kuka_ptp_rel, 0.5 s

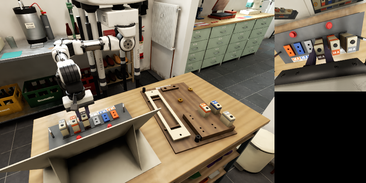R joints 100 92 -85 100 93 -94 4, 573 -391 96, 0 0 -100, -6 -100 0, 25. Torso joints 654. Base. Camera 1094 -418 579, -69 41 -60, 51 86 -1

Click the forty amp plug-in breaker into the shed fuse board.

PTP_REL {A1 -0.12, A2 -0.95, A3 -2.15, A4 -0.09, A5 -1.25, A6 1.84, A7 -0.10}
GRIP(0.0)
SET_torso({t1 -1.7})
